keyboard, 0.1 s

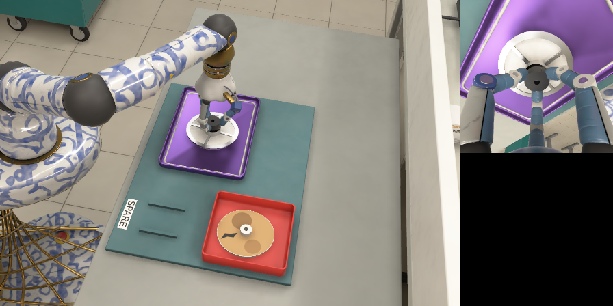R 22 1006 1077, -1 100 -1, -100 -1 -2, 28, tips 0 -21 145, 20 11 146, -18 12 146. Base. Camera 1057, 4 72 69, 100 -6 0

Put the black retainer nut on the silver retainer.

> e12 x15
